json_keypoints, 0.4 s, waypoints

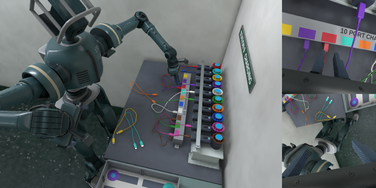R 356 -313 469, -28 52 -81, 14 -81 -57, 110. L 400 483 88, 36 -3 -93, 25 -96 13, 22. Base. Camera 753 -563 1012, -38 61 -69, 85 52 -1
{"right": {"points": [389.1, -375.7, 566.0, 346.6, -260.3, 506.7, 364.9, -365.2, 432.1]}, "left": {"points": [357.4, 486.1, 199.5, 405.6, 462.5, 90.2, 395.2, 502.7, 84.9]}, "base": [0.0, 0.0, 0.000]}

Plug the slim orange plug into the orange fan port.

{"right": {"points": [388.8, -376.0, 566.0, 346.4, -260.6, 506.7, 364.6, -365.5, 432.1]}, "left": {"points": [318.4, 408.0, 234.4, 357.5, 377.2, 123.2, 360.6, 418.9, 120.7]}}
